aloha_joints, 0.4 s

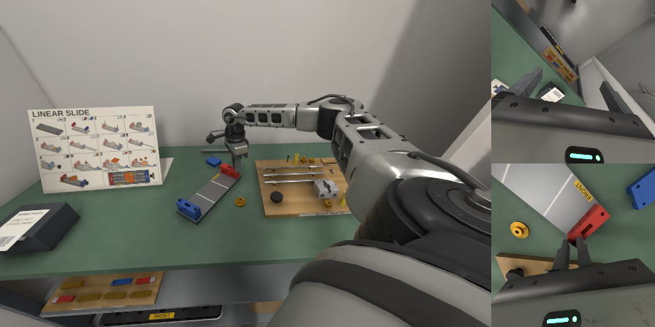R joints 90 58 -98 78 -88 82 -51, 500 -379 63, 0 1 -100, 95 -32 0, 15. L joints -35 134 52 96 125 -93 38, 420 262 301, 0 0 -100, 0 100 0, 110. Torso joints 441. Base. Head -43 36. Camera 104 -60 450, 59 -55 -59, -68 -73 0
[-0.613, 2.332, 0.905, 1.682, 2.182, -1.618, 0.670, 1.00, 1.566, 1.005, -1.707, 1.370, -1.539, 1.432, -0.884, 0.14, 0.441, 0.000, 0.000, 0.000, -0.749, 0.628]

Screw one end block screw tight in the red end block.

[-0.613, 2.332, 0.904, 1.683, 2.181, -1.617, 0.670, 1.00, 1.569, 1.003, -1.712, 1.371, -1.540, 1.432, -1.750, 0.00, 0.441, 0.000, 0.000, 0.000, -0.749, 0.628]
